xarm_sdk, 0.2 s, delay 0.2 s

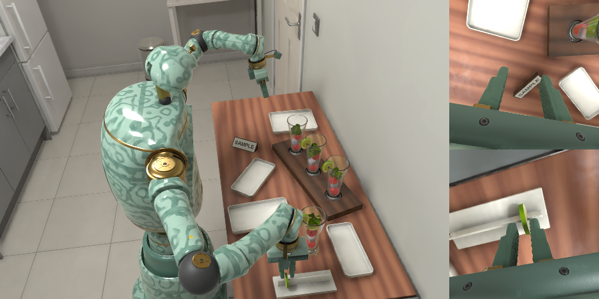R 388 -406 68, 0 -12 -99, -100 4 -1, 17. L 448 318 242, 18 0 -98, -1 -100 0, 43. Base. Camera 228 -1043 1083, 2 77 -64, 99 -9 -8
right.set_servo_cartesian([388.3, -405.7, 67.6, -179.6, -7.1, -92.5])
right.set_gripper_position(131)
left.set_servo_cartesian([447.8, 317.9, 242.2, -179.9, -10.5, -0.3])
left.set_gripper_position(332)
base.move(0.0, 0.0, 0.0)

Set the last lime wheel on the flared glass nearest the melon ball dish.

right.set_servo_cartesian([388.3, -406.6, 56.2, -179.2, -7.4, -92.8])
left.set_servo_cartesian([447.8, 318.2, 242.2, -179.9, -10.6, -0.3])
base.move(0.0, 0.1, 0.0)
